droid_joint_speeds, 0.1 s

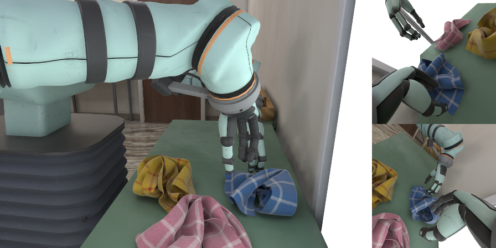R joints 55 77 -45 101 124 -68 -16, 504 -265 119, 0 0 -100, 43 90 0, 40, tips 13 13 104, 18 66 105, 3 66 105. L joints 65 10 -41 70 80 -81 4, 534 -100 41, 0 0 -100, -30 95 0, 36, tips 13 -15 104, 17 -64 105, 3 -64 105. Torso joints 226. Base. Camera 489 -668 297, -15 95 -29, 99 15 -1

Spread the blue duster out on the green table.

[0.00, 0.00, 0.00, 0.01, 0.00, 0.00, 0.00, 0.50, 0.000, 0.000, 0.000, 0.000, 0.000, 0.000, 0.000, 0.000, 0.000, -0.03, 0.00, 0.01, -0.01, 0.01, 0.05, -0.10, 0.55, 0.000, 0.000, 0.000, 0.000, 0.000, 0.000, 0.000, 0.000, 0.000, 0.000, 0.000, 0.000, 0.00]
